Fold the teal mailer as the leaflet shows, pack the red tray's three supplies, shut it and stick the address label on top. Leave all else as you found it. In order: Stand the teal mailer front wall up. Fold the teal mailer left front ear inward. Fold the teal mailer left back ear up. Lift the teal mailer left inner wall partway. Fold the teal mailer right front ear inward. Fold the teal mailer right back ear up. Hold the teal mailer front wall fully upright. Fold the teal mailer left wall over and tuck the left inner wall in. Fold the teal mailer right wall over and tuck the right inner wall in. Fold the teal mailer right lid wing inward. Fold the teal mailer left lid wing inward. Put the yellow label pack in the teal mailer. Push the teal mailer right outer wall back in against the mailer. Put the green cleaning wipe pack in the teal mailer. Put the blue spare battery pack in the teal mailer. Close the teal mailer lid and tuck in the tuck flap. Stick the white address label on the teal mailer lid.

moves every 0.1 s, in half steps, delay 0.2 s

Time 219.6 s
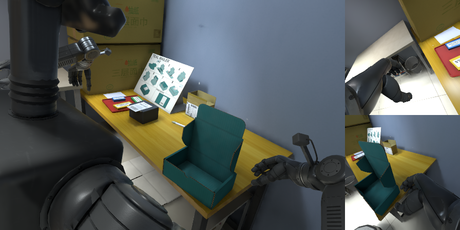C526 R572602374436573523539505592041t515518624i521574625m504575625r488576621l473577609e564597274 L399590499501600502578501438070t515496624i521411625m504411625r488411622l473409609e361564432

L472498520
L493496504501496502500
L501496497
hold
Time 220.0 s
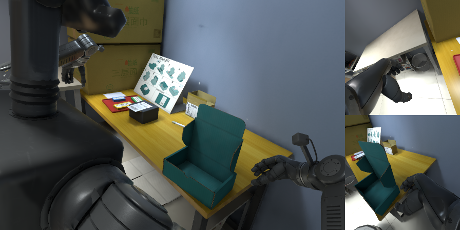C526 R572602374436573523539505592041t515518624i521574625m504575625r488576621l473577609e564597274 L389591507500600499589499454070t515496624i521411625m504411625r488411622l473409609e365564435

hold
hold
L500496496
R500498496 L499494494
hold
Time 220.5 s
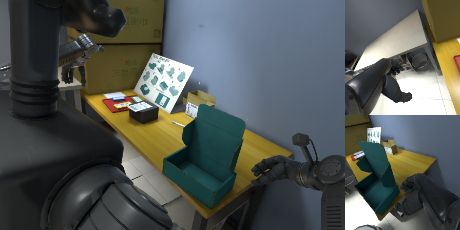C526 R572602374436573523539505592041t515518624i521574625m504575625r488576621l473577609e564597274 L389590507500600499589500455070t515496624i521411625m504411625r488411622l473409609e366564435

hold
hold
B500502497
B502510485
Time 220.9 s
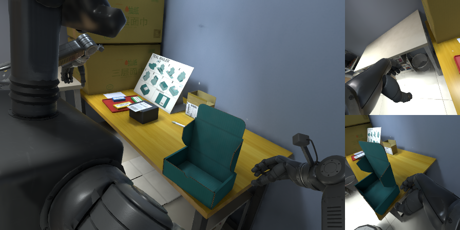C526 R572602373436573523539505592041t515518624i521574625m504575625r488576621l473577609e564597274 L388590507500600499589500455070t515496624i521411625m504411625r488411622l473409609e365564435

B504522469
B506533453
B507541443
B509546436
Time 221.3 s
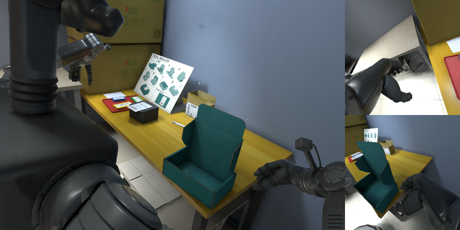C526 R572602369437573528545505589041t515518624i521574625m504575625r488576621l473577609e559597272 L398589514500600500586500449070t515496624i521411625m504411625r488411622l473409609e368564442

B509547433
B508542439
B507536448
B506528460
